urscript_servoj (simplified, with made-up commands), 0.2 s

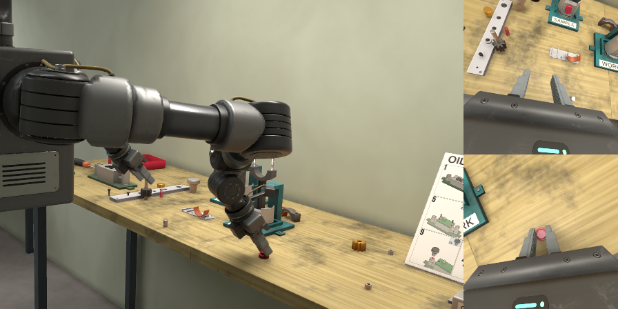R joints 86 15 -111 89 -64 -39 -7, 639 -150 885, 57 -11 -82, -19 -98 0, 19. L joints 97 44 -115 128 -69 -53 -2, 549 300 979, 70 8 -71, 12 -99 0, 42. Torso joints 775. Base. Camera -214 -1024 1343, 63 76 -18, 77 -63 6
right: servoj([1.4923, 0.2696, -1.9288, 1.5522, -1.1214, -0.6806, -0.1204])
right: rq_move(211)
left: servoj([1.6947, 0.7600, -2.0089, 2.2315, -1.2053, -0.9234, -0.0376])
left: rq_move(157)
set_torso([0.775])
set_base([0.000, 0.000, 0.0000])

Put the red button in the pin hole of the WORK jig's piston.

right: servoj([1.4896, 0.2684, -1.9307, 1.5466, -1.1182, -0.6788, -0.1252])
right: rq_move(255)
left: servoj([1.6944, 0.7599, -2.0081, 2.2293, -1.2039, -0.9217, -0.0404])
set_base([0.000, 0.000, -0.0005])
